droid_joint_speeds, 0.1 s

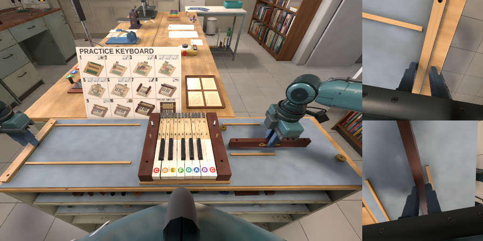R joints 97 61 -109 106 89 -76 -46, 437 -303 67, 0 0 -100, -100 -1 0, 14. L joints 61 71 -65 71 83 -85 -2, 450 550 42, -1 0 -100, 0 100 0, 27. Torso joints 358. Base. Head 0 45. Camera 111 0 488, 71 0 -70, 0 -100 0

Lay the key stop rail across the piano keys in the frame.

[0.32, -0.15, 0.26, 0.13, 0.30, -0.45, 0.24, 1.00, 0.01, 0.00, 0.00, -0.01, 0.00, -0.02, 0.00, 0.75, -0.007, 0.000, 0.000, 0.00, 0.00, 0.00]
